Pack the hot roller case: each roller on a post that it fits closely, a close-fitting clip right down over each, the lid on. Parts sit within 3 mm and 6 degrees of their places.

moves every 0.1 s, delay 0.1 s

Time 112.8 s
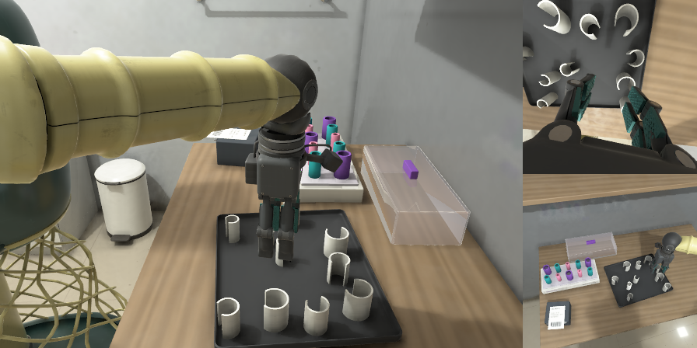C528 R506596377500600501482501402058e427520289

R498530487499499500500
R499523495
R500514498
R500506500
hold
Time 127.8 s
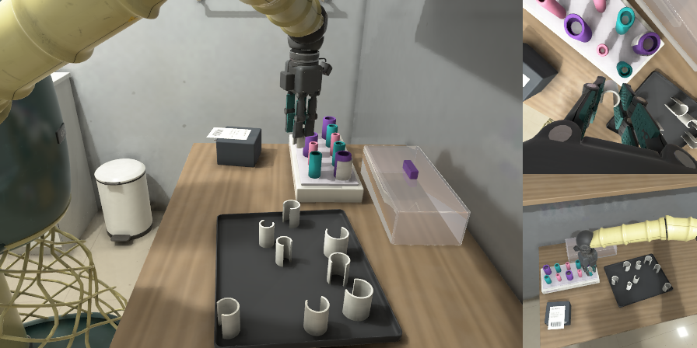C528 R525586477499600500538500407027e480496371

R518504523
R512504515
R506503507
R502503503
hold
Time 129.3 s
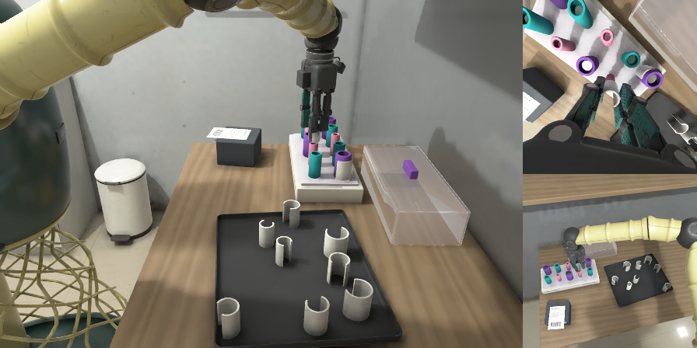C528 R533589488500600500538500407027e484500383

R500505501
R500505500
R500505500
R500505500
R500504500
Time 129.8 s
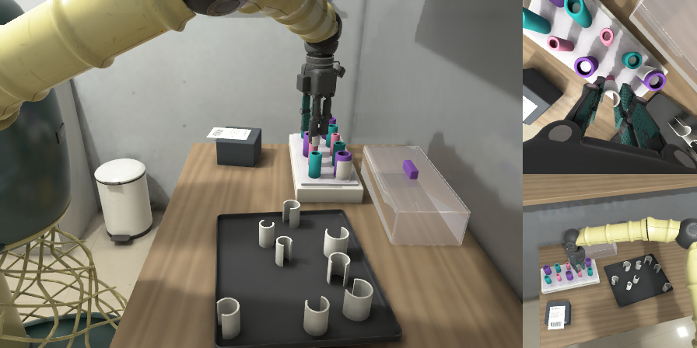C528 R534592488500600500538500407027e485501383

hold
hold
R499509500
R500519500e503505503
R500525500
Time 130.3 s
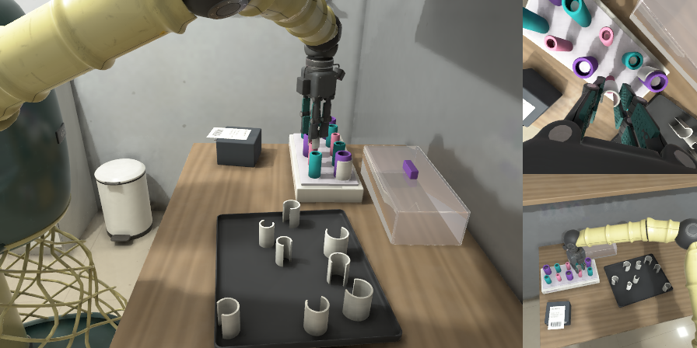C528 R533594488500600500538500407027e486502383

R500525500
R499521500
R500515500
R500508500
R500502500500500500515
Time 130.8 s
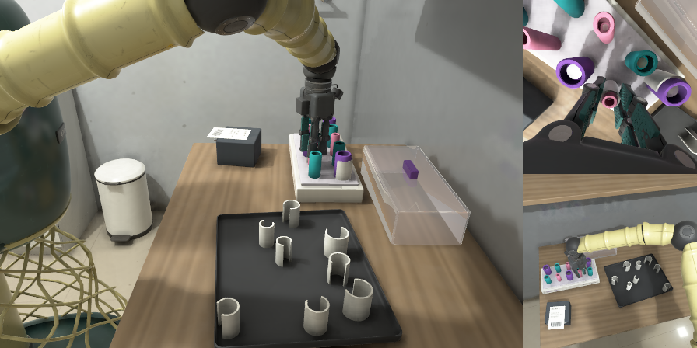C528 R534605488500600500538500408027e488507385

R500501500500500500509
hold
hold
hold
hold
hold
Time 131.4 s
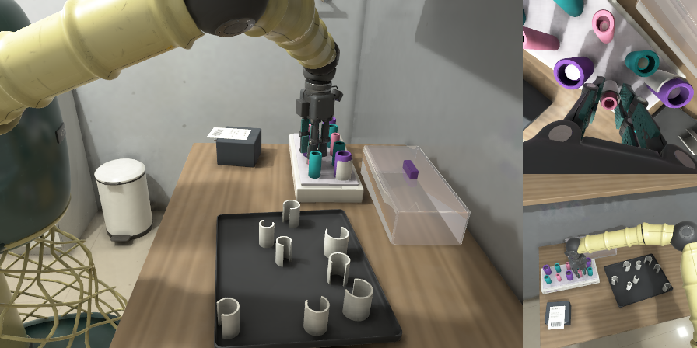C528 R534606488500600500538500408034e488507385

hold
R499498501
R500493501
R500486500
R500479500
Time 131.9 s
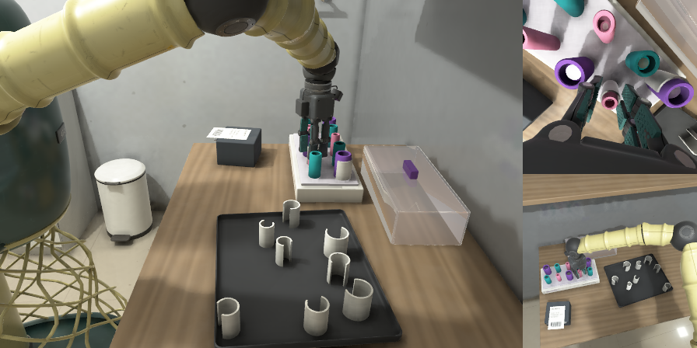C528 R534605488500600500538500408036e488507385

R499476498
R495477487500499500500
R491481473500499500513
R487488461500498500500e487488463
R484495454500497500500
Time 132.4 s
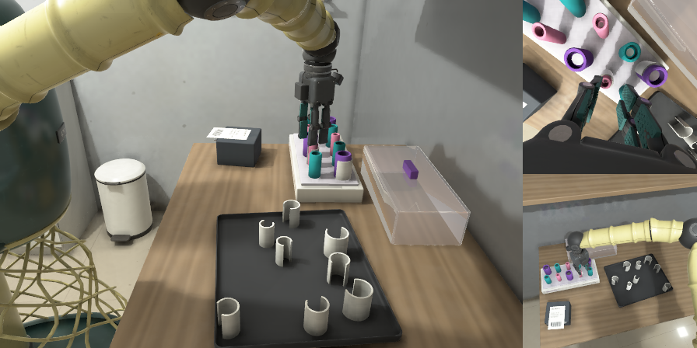C528 R532595484500600500539500408036e484501377

R483499451499497500500
R483499451499497501500
R483501451500497501500
R483504452500497500500
R484513455499497501500
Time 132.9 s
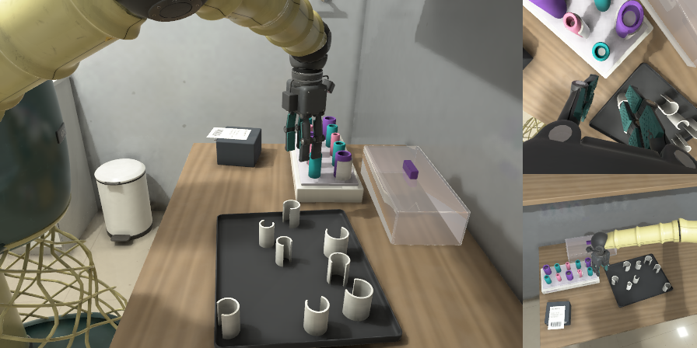C528 R523593456501600501544500410049e475499352

R487522461499496501500
R491530474
R495531486499498500500
R497524494
R499515499
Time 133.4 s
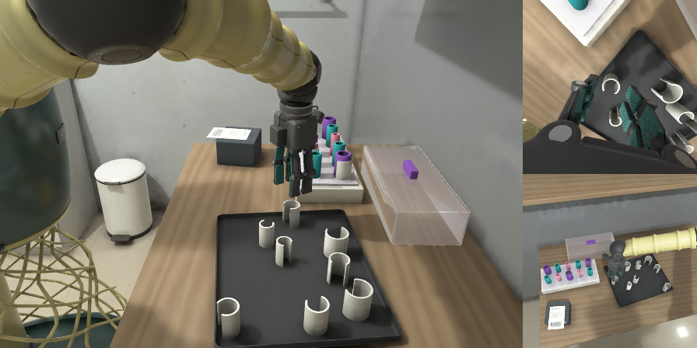C528 R517605439500600500549500413049e471505336

R500507500500500500500
hold
hold
hold
R500511500
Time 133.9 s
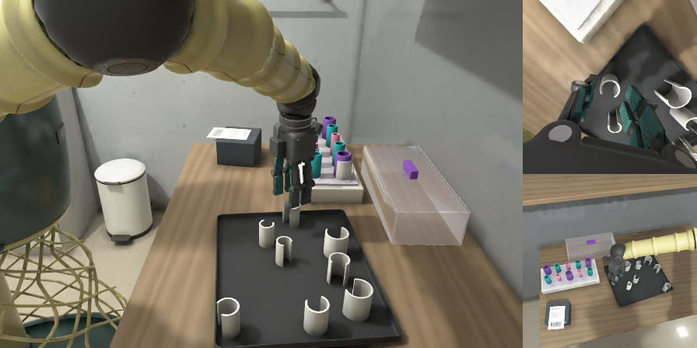C528 R517609438500600500549500413049e471507337

R500521500
R500522500
R500515501
R499508501
hold
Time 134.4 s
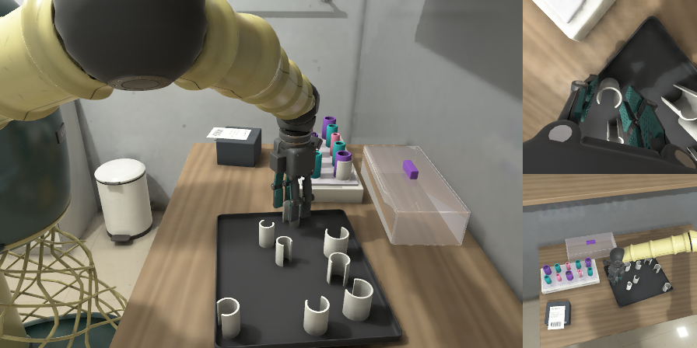C528 R517618438500600500549500413049e474510338

R500500500
hold
R500499500500500500474
hold
hold
hold
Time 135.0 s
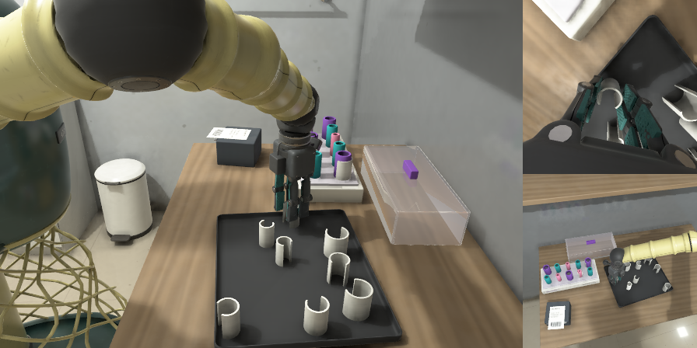C528 R517618438500600500549500413035e474511338

R500498501
R500488501
R500476500
R499461501
R500451503
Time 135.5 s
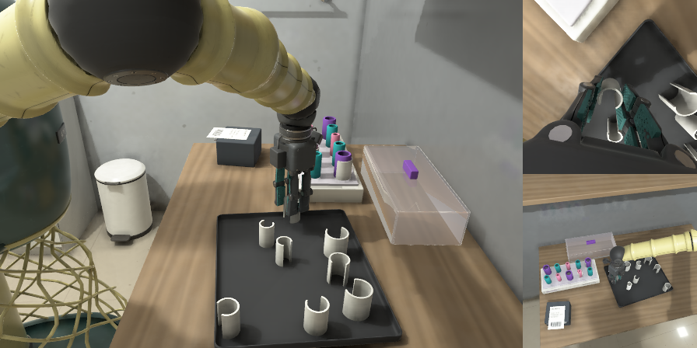C528 R517613438500600500549500413035e472509337

R502451511e491476506
R504455522
R506466536
R508478546
R509490551
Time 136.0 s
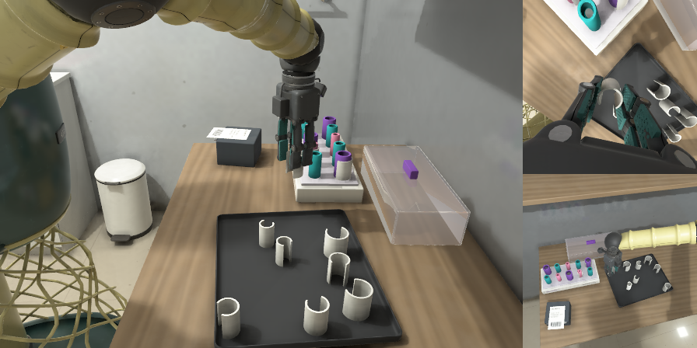C528 R518589447500600500549500413035e470497343

R509497552
R509501552
R509501553
R509500553
R509500553e512502549
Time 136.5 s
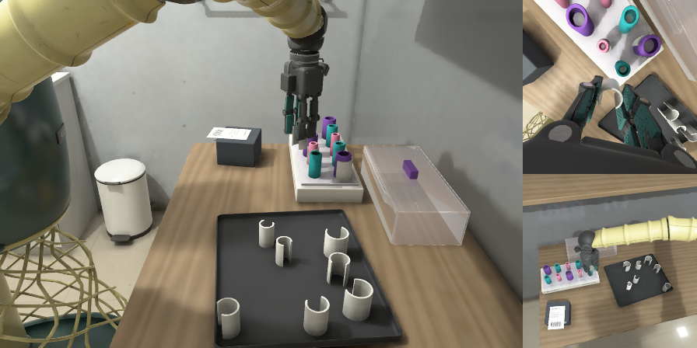C528 R523587475499600499549499413035e480496369

R509500553e510503550
R509501553e508506549
R510501553e507509549
R510501553e505510549
R509501552e503510550
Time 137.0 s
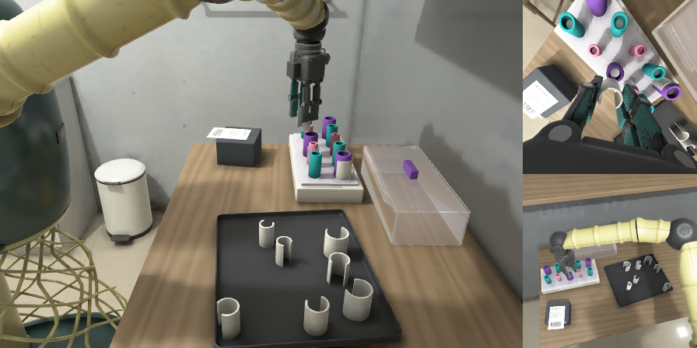C528 R528587501499600499549500413035e485499397

R509501551e502512549
R509502546e500513544
R507503538e499512537
R505504526e499509525
R503503514
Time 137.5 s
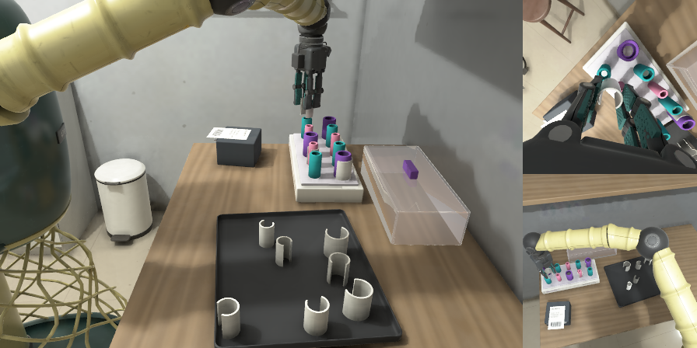C528 R533587530499600499549500413035e486506422

R502503506
R501503502
hold
hold
hold
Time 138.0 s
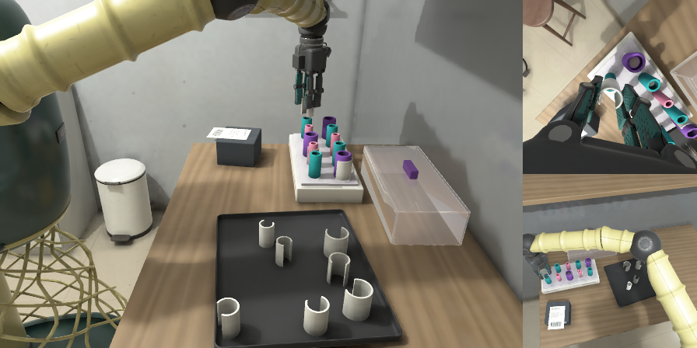C528 R534589534500600500549500413035e486508426

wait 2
R500501500
R500503500
R500505500
R500505500
R499505500
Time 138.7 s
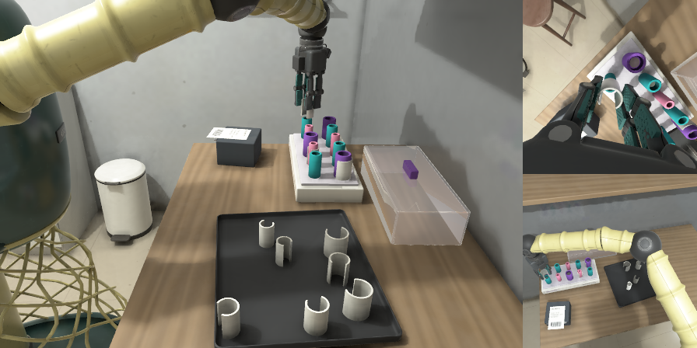C528 R534590534500600500549500413035e486508426

R499505500
R500505500
R500504500
hold
hold
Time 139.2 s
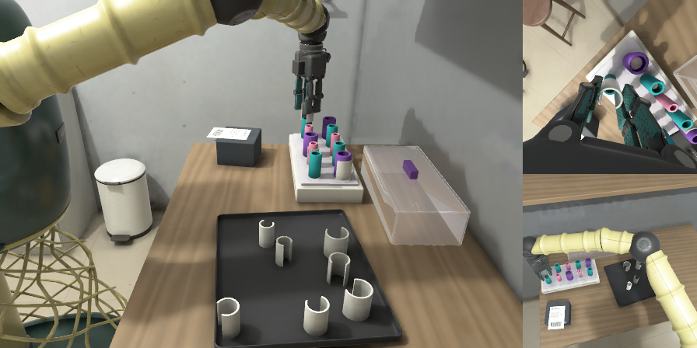C528 R534593534500600500549500413035e487510426

R500500500
hold
hold
R499509500
R499519500
R500525500
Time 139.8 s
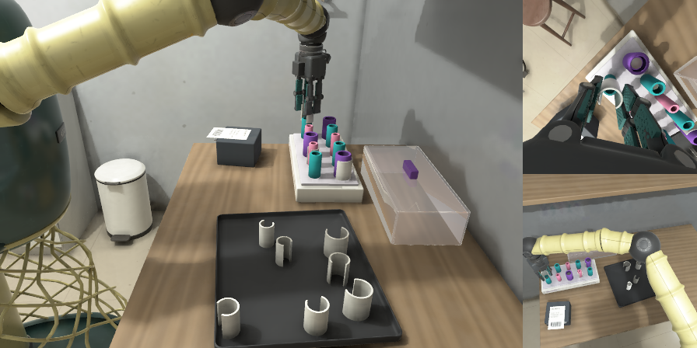C528 R534594534500600500549500413035e487510427

R500525500
R500521500
R500515500e501505502
R500508500e500502501
R499502500500500500515
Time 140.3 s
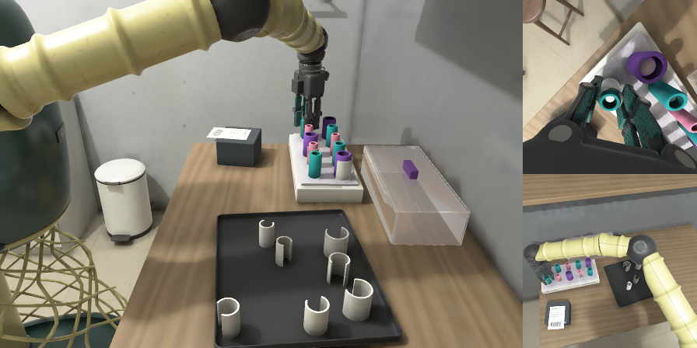C528 R534606534500600500549500413035e489516427

R499501500500500500508
R500501500
hold
R500498500
R500493500
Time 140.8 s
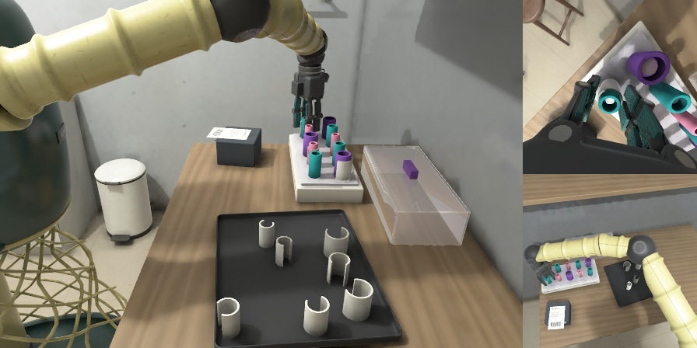C528 R534607534500600500549500413043e489516427

R500485500
R500478500
R500475498
R500476485500501500500e497483485
R501479470500503500514e498480472
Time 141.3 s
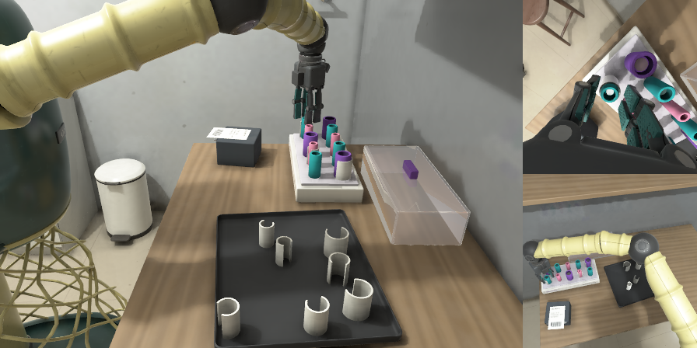C528 R534599533500600500549500413043e488512426

R502487457500506501500e499482460
R502495450500509501500
R502500447500510500500
R502500447500510500500
R501500446499510501500
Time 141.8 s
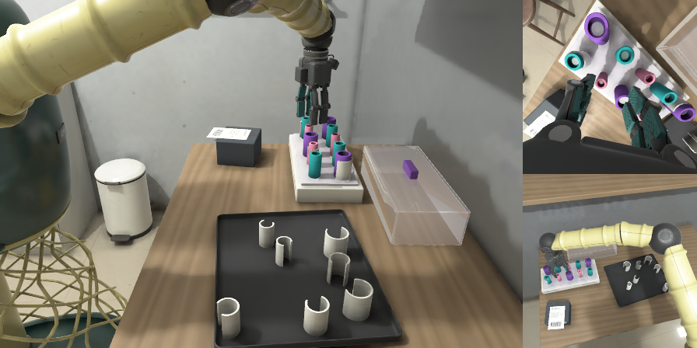C528 R535593514500600500540500408057e487503405

R502499447499510501500e493489456
R502499447500510501500e491489457
R502499447500510500500e491492456
R502500447499511500500e490495457
R502500447499511501500e489496458
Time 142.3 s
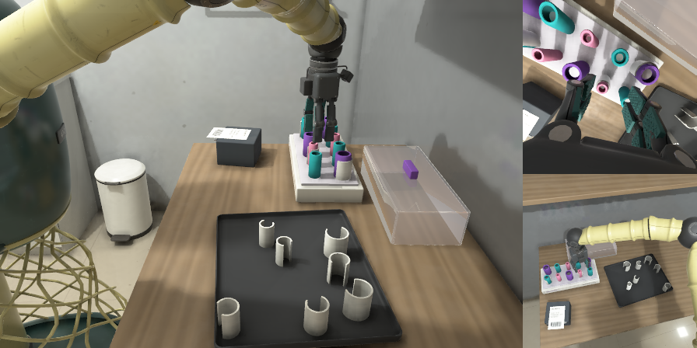C528 R536593485500600501522501402057e483498380

R502500448499510501500e487496458
R502499448500510500500e486496459
R502499448500510500500
R502500447499510501500
R502500447499510501500
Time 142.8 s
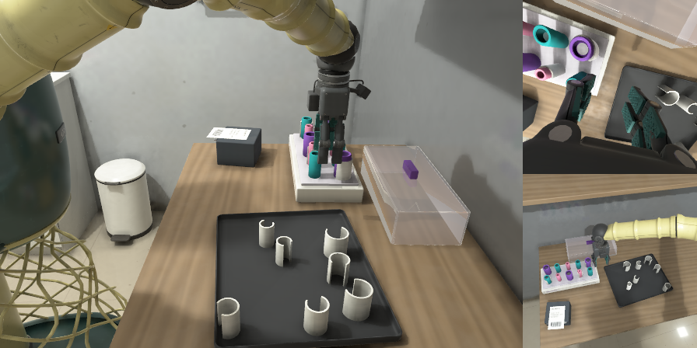C528 R537593453501600501500501400057e476496356

R502499448499510500500
R501499447499510500500
R502499448499510500500e479501465
R502500448499510500500e479502467
R502499448500510500500e479504467
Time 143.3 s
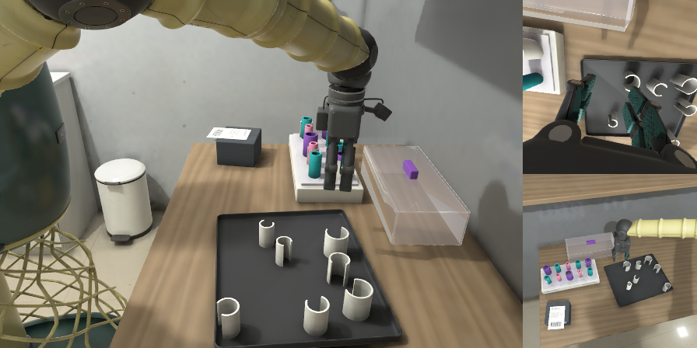C528 R538593424500600500481500402057e466498335

R502499448500510500500
R502500447499510500500
R502501448499510501500
R502502449499510500500
R502511451499510500500
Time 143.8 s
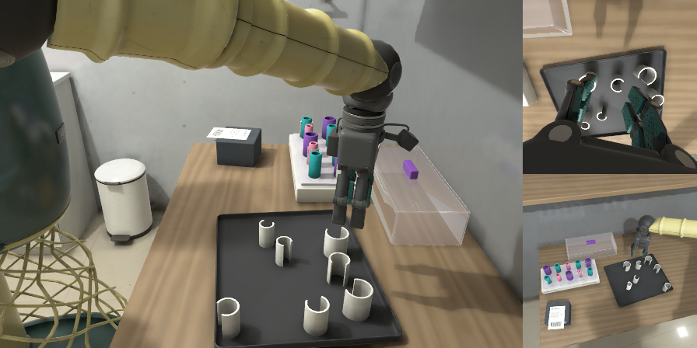C528 R539593395500600501463501407057e454502317

R501522457499510500500
R501530471499509500500
R500532485500507500500
R500525494500504500500
R499516498
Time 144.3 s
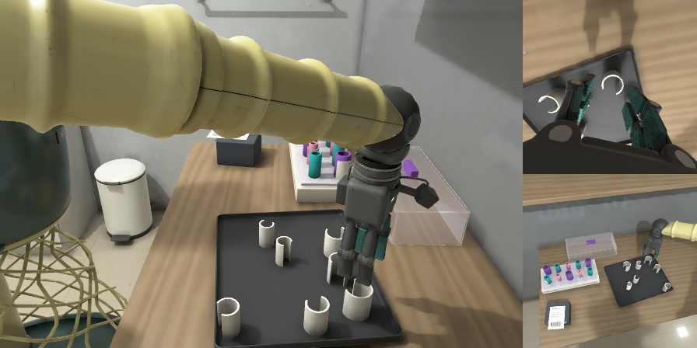C528 R540603376500600500449500414057e448509307

R500507500
R500502501
hold
hold
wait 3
R499499501
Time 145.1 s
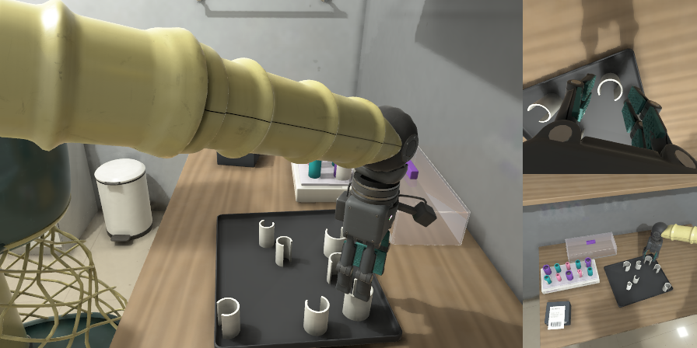C528 R540610375500600500447500415057e449511307

hold
R500499501
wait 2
R499510501
R499519500
R499520500
R500514500
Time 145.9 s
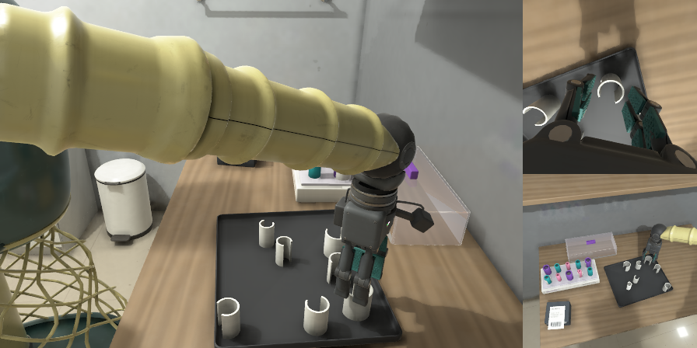C528 R539612375500600500447500415057e450512307

R499507500
hold
R499500501
hold
R500500500500501500474
R500499500
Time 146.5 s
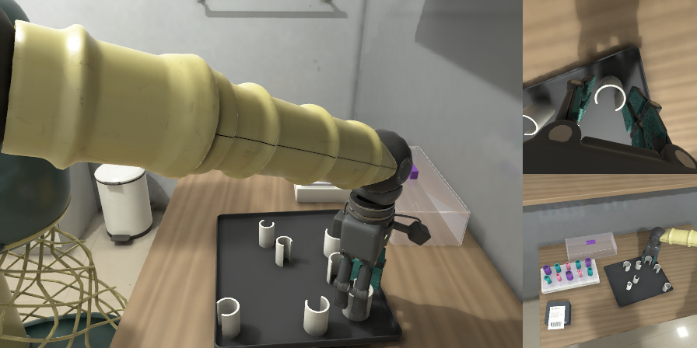C528 R539618375500600500447500415057e451514308

hold
hold
R500498501
R500488501
R500476501
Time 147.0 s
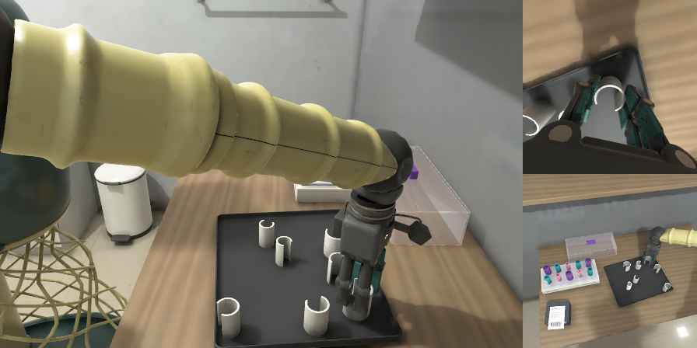C528 R539617375500600500446500416042e451514308

R499462501499499500500
R499452504499498500500
R499450512500497500500
R499455522500497500500
R499466534499497501500
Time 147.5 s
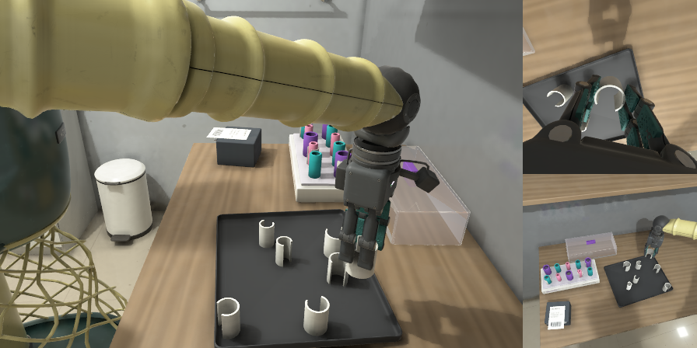C528 R539595378501600500449501414042e447507307

R498478545499497501500
R498489551500497500500
R498496552501497500500
R497500551501497500500e520487532
R497500553501497500500
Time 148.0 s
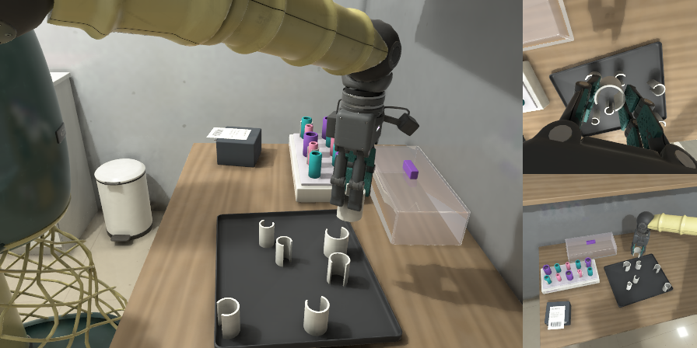C528 R538587400500600499453499412042e454498320

R497499553500497500500
R497500553500497500500
R498500552501497500500
R498500552501497500500
R497500552501497500500
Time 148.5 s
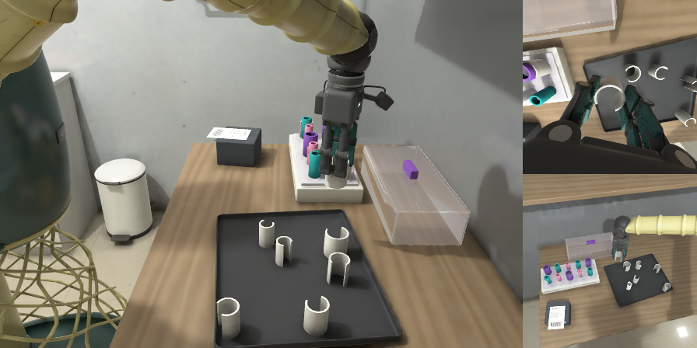C528 R537587431500600499459499409042e466493340

R497500553500497499500
R497500552500497499500e514495540
R497500552501497500500e513496541
R498499552501497500500
R498500552501497500500
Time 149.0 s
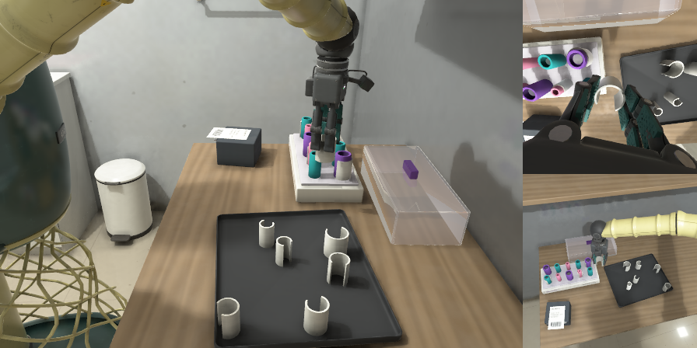C528 R536587460500600499464499407042e474490362

R497500552501497500500
R497500552500497499500
R497500552500497499500
R498500551500497500500e507503543
R498501545501497500500e505504539
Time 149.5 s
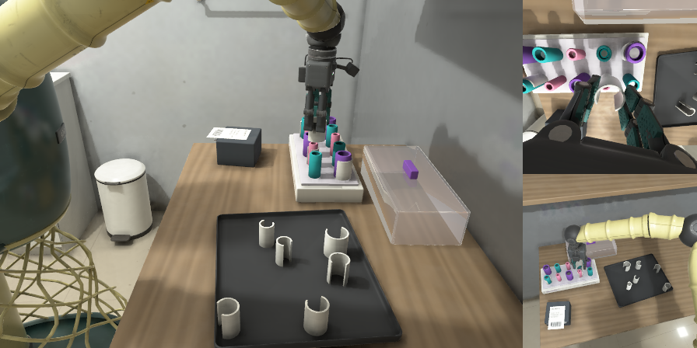C528 R534587486500600499469499405042e481492385

R498503537
R498503524
R499503513
R499503506
R500502502
